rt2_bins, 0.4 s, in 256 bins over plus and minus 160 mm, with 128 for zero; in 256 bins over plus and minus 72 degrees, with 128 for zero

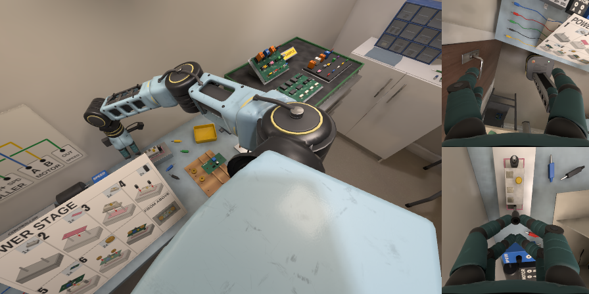R 584 -197 915, 0 1 -100, -92 40 1, 8, tips 19 -11 131, 19 13 131, -19 6 130, -19 -6 130. L 412 411 1268, 0 0 -100, 0 -100 0, 112, tips 19 66 131, 19 -66 131, -19 -66 131, -19 66 131. Base. Head -60 56. Camera 90 -61 1496, 28 -49 -83, -86 -50 0

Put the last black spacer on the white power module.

0 128 128 125 128 128 128 255 128 128 128 128 128 128 128 128 128 128 128 128 128 128 128 128 128 128 0 128 128 128 128 128 128 128 128 128 128 128 128 128 128 128 128 128
